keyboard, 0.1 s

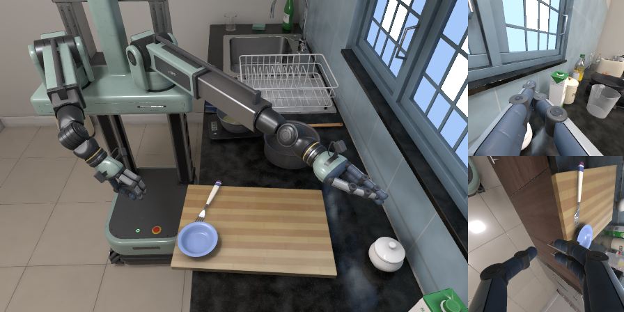R -305 754 628, 57 80 -19, 75 -60 -27, 27, tips 0 -23 145, 12 21 147, -12 21 147. L 304 571 460, 64 14 -76, -76 0 -65, 0, tips 0 -21 143, 12 -24 158, -12 -24 158. Camera 1689, 0 69 73, 100 1 0

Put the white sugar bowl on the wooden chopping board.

R> f11 L> f11 thumb 0 -1 -2
